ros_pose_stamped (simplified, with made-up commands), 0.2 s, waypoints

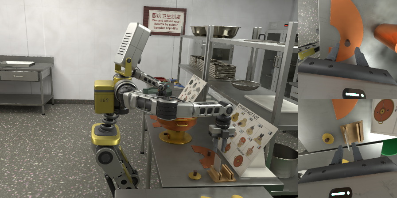R 467 -443 150, 0 0 -100, 100 -5 0, 28. L 375 342 69, 0 0 -100, 100 -8 0, 48. Base. Camera -99 -1443 690, 20 94 -27, 98 -19 5
right_pose: {position: {x: 0.4668, y: -0.4427, z: 0.1498}, orientation: {x: 0.723, y: 0.691, z: 0.001, w: 0.001}}
right_gripper: {position: 0.0283}
left_pose: {position: {x: 0.3753, y: 0.3416, z: 0.0694}, orientation: {x: -0.734, y: -0.679, z: 0.002, w: 0.001}}
left_gripper: {position: 0.0477}
base: {forward: 0.0000, left: 0.0000, turn_left: 0.000}

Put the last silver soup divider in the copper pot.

right_pose: {position: {x: 0.4668, y: -0.4427, z: 0.1418}, orientation: {x: 0.723, y: 0.691, z: 0.001, w: 0.001}}
left_pose: {position: {x: 0.3755, y: 0.3415, z: 0.0697}, orientation: {x: -0.734, y: -0.679, z: 0.002, w: 0.001}}
